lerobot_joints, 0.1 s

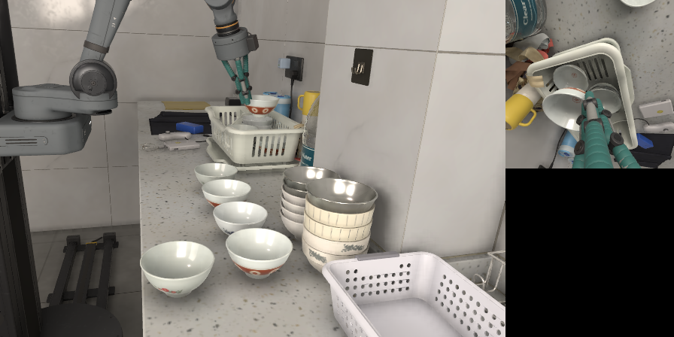R joints 29 -33 11 102 -4 57 47, 610 -8 219, 33 16 -93, -84 -40 -37, 7. Torso joints 717. Camera 301 -1156 394, 27 91 -31, 96 -27 5
{"j1.pos": 29.4, "j2.pos": -33.0, "j3.pos": 10.6, "j4.pos": 101.6, "j5.pos": -4.0, "j6.pos": 56.5, "j7.pos": 47.1, "grip.pos": 5, "t1.pos": 716.8}

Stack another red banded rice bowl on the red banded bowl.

{"j1.pos": 25.0, "j2.pos": -29.8, "j3.pos": 15.0, "j4.pos": 97.5, "j5.pos": -6.3, "j6.pos": 53.6, "j7.pos": 56.2, "grip.pos": 0, "t1.pos": 716.8}
